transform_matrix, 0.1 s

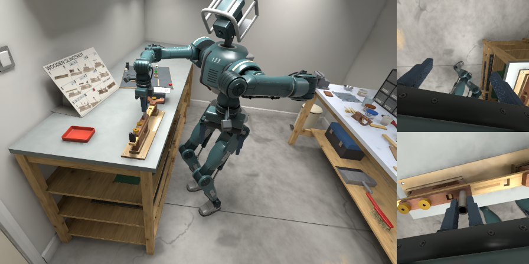R 482 49 151, 0 1 -100, -50 -87 0, 17. L 353 535 268, -1 0 -100, 71 -71 -1, 110. Base. Camera 678 962 690, -40 -71 -58, -90 42 10
right matrix: 0.869 -0.495 0.000 0.482 -0.495 -0.869 0.005 0.049 -0.002 -0.005 -1.000 0.151; gripper: 0.017
left matrix: 0.708 0.706 -0.009 0.353 0.706 -0.708 0.004 0.535 -0.003 -0.009 -1.000 0.268; gripper: 0.110
base: 0.000 0.000 0.000

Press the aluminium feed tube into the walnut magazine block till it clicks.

right matrix: 0.868 -0.496 0.001 0.482 -0.496 -0.868 0.005 0.049 -0.002 -0.005 -1.000 0.149; gripper: 0.008
left matrix: 0.708 0.707 -0.009 0.353 0.707 -0.708 0.005 0.535 -0.003 -0.009 -1.000 0.268
